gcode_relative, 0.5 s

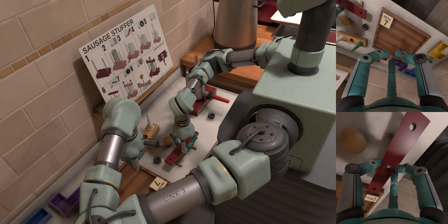R 376 2 61, 0 0 -100, -99 11 0, 25, tips 0 -35 146, 9 11 142, -7 11 142. L 409 259 256, 13 -8 -99, -77 62 -15, 17, tips 0 17 146, 14 -9 146, -14 -8 146. Base. Camera 1 602 921, 43 -60 -68, -85 -51 -10

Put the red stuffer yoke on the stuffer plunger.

T1 G91 G1 X10.6 Y-45.9 Z32.5 A-1.4 B-1.4 C-1.0 S10.2
T1 M100 (index) 1.5 -0.8 -0.6
T2 G91 G1 X0.0 Y0.0 Z0.0 A0.0 B0.0 C0.0 S16.7
